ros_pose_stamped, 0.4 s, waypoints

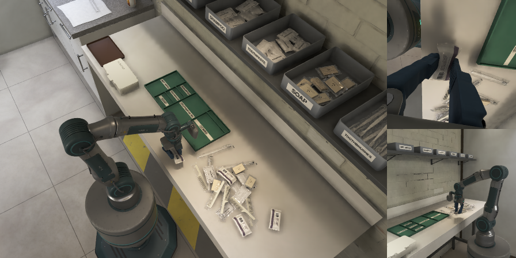R 331 -40 66, 11 -2 -99, 99 -10 11, 25. Base. Camera -77 -768 1422, 33 48 -81, 83 -56 0
pose: {position: {x: 0.3309, y: -0.0404, z: 0.0660}, orientation: {x: 0.742, y: 0.668, z: 0.035, w: 0.046}}
gripper: {position: 0.0250}
base: {forward: 0.0000, left: 0.0000, turn_left: 0.000}

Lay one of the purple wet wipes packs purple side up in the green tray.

pose: {position: {x: 0.3481, y: 0.1246, z: 0.0579}, orientation: {x: 0.719, y: 0.692, z: 0.042, w: 0.039}}
gripper: {position: 0.0240}
base: {forward: 0.0000, left: -0.0002, turn_left: 0.000}
